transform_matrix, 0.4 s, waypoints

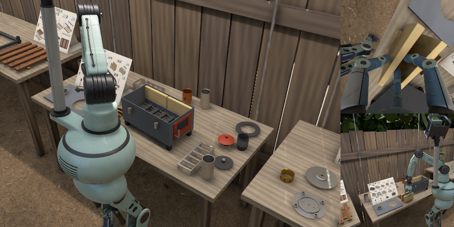R 240 360 777, 0 0 -100, 100 4 0, 36, tips 0 -26 146, 22 13 147, -22 13 147. Base. Camera -800 -964 1902, 65 49 -58, 61 -79 0
matrix: -0.043 0.999 0.005 0.240 0.999 0.043 0.001 0.360 0.001 0.005 -1.000 0.777; gripper: 0.036; thumb: 0.000 -0.026 0.146; index: 0.022 0.013 0.147; middle: -0.022 0.013 0.147
base: 0.000 0.000 0.000

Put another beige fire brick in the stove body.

gripper: 0.013; thumb: 0.000 -0.016 0.146; index: 0.011 0.007 0.147; middle: -0.013 0.008 0.146
